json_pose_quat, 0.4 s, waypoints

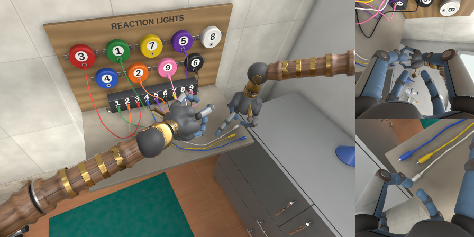R 670 -334 44, 0 0 -100, 95 30 0, 20, tips 0 -19 163, 146 0 157, 0 20 163, -146 0 158. L 637 -93 238, 51 -79 -34, 72 18 67, 55, tips 0 37 179, 37 0 179, 0 -37 179, -37 0 179. Base. Camera 169 184 821, 60 -24 -77, -33 -94 4
{"right": {"position": [0.670, -0.334, 0.044], "rotation": [0.002, -0.592, -0.806, -0.001], "gripper": 0.020, "thumb": [0.000, -0.019, 0.163], "index": [0.146, 0.000, 0.157], "middle": [0.000, 0.020, 0.163], "ring": [-0.146, 0.000, 0.158]}, "left": {"position": [0.637, -0.093, 0.238], "rotation": [0.570, 0.637, 0.515, -0.058], "gripper": 0.055, "thumb": [0.000, 0.037, 0.179], "index": [0.037, 0.000, 0.179], "middle": [0.000, -0.037, 0.179], "ring": [-0.037, 0.000, 0.179]}, "base": [0.000, 0.000, 0.000]}

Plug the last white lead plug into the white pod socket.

{"right": {"position": [0.669, -0.334, -0.001], "rotation": [-0.002, -0.588, -0.809, 0.000], "gripper": 0.019, "thumb": [0.000, -0.018, 0.162]}, "left": {"position": [0.636, -0.093, 0.238], "thumb": [0.000, 0.038, 0.179], "index": [0.038, 0.000, 0.179]}}
